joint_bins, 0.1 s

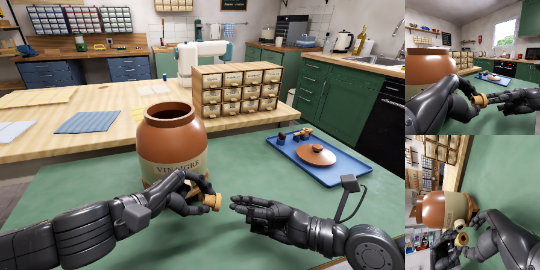R joints 117 58 -127 125 -61 -12 -86, 482 -55 123, 4 99 15, 79 6 -61, 47, tips 15 16 124, 23 78 125, 6 78 125, -10 40 66, -22 39 60. L joints 77 51 -68 132 27 -44 96, 484 17 137, 21 -74 -64, -90 10 -42, 18, tips 16 -30 124, 24 -64 125, 6 -61 125, -10 -42 56, -22 -42 51. Torso joints 165. Base. Camera 186 4 468, 86 5 -50, 5 -100 -1

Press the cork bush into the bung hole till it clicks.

110 127 148 123 108 135 143 125 128 128 128 128 128 128 128 128 128 128 128 128 128 128 128 128 128 128 128 128 128 128 8 128 128 128 128 128 128 128 128 128 128 128 128 128 128 128 128 128 128 128
